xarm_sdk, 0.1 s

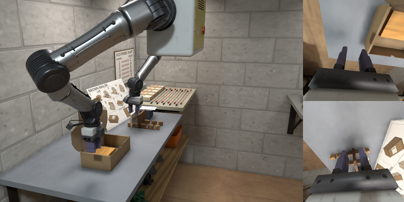R 347 -338 145, 8 0 -100, 100 2 8, 30. L 316 193 148, 0 0 -100, 2 -100 0, 34. Base. Camera -247 1085 639, 31 -91 -27, -95 -32 -1
right.set_servo_cartesian([347.3, -337.7, 144.8, 175.6, 0.2, 91.2])
right.set_gripper_position(271)
left.set_servo_cartesian([315.8, 192.5, 147.5, -179.7, 0.1, 0.9])
left.set_gripper_position(311)
base.move(0.0, 0.0, 0.0)

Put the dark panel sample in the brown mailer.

right.set_servo_cartesian([346.7, -392.1, 140.8, 177.5, 0.7, 90.7])
left.set_servo_cartesian([315.6, 192.7, 147.5, -179.7, 0.1, 0.9])
